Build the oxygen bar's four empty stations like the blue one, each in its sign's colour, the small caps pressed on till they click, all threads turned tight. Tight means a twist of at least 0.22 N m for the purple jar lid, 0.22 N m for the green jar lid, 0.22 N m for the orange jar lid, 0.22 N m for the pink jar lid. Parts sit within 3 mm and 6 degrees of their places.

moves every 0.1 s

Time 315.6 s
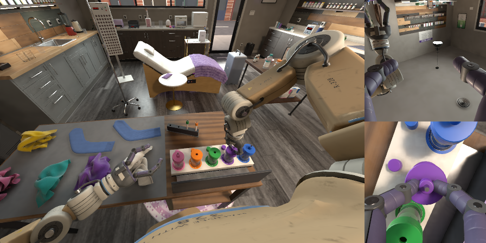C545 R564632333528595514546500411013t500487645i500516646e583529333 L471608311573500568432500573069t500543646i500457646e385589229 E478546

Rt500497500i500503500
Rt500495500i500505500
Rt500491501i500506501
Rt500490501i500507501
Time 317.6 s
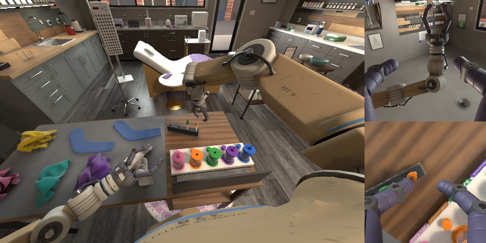C546 R526623379522595521572499431029t500477646i500522646e547534332 L472609311573500568432500573069t500543646i500457646e386589228 E478546

R491504514
hold
hold
hold
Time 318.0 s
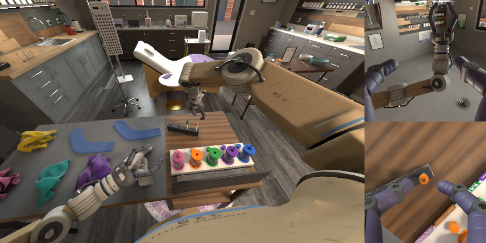C546 R524624382521595523574500433029t500477646i500522646e544537331 L472608311573500568432500573069t500543646i500457646e386589228 E478546

R500511502
R500522503
R500531503e486524495
R500534503e484529494
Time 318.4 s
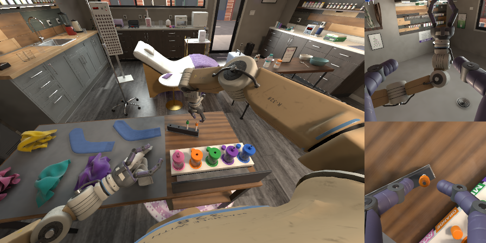C546 R524631383521595523574500433029t500477646i500523646e542544331 L472609311573500568432500573069t500543646i500457646e386589228 E478546

R500530502e484525493
R499524502t500506500i500495500e485517492
R500513502
hold
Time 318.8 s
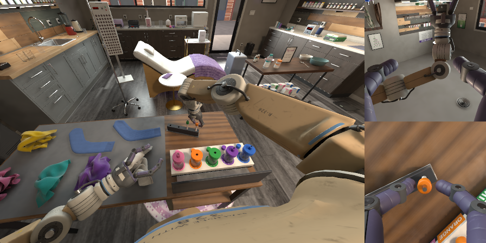C546 R523640382521595523574500433022t500481646i500520647e539552328 L472609311573500568432500573069t500543646i500457646e386589228 E478546

Rt500506500i500495500
R500502503t500505500i500495500
Rt500506500i500495500
Rt500503498i500495498
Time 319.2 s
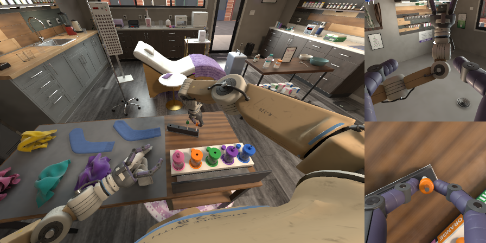C546 R524640383521595523574500433015t500485647i500517647e539552329 L472609311573500568432500573069t500543646i500457646e386589228 E478546

Rt500507496i500488495
Rt500512494i500481491
Rt500513494
Ri500481492
